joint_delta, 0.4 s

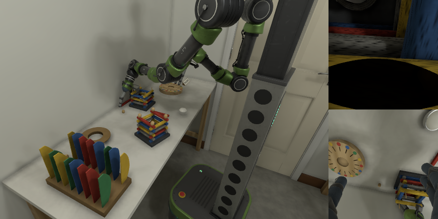R joints -39 -6 133 -55 -110 -101, 410 -96 972, 30 0 -95, -45 88 -14, 125, tips 0 -72 145, 12 71 146, -12 70 146. L joints -15 34 52 -39 -97 -60, 659 144 799, 16 3 -99, -21 98 0, 118, tips 0 68 146, 12 -67 147, -12 -67 147. Torso joints 635. Base. Camera -204 877 1381, 52 -70 -50, -78 -62 5

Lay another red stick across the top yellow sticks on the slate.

Rt500500500i500500500m500500500 L499497515499490492484t500496500i500504500m500504500 B500500500
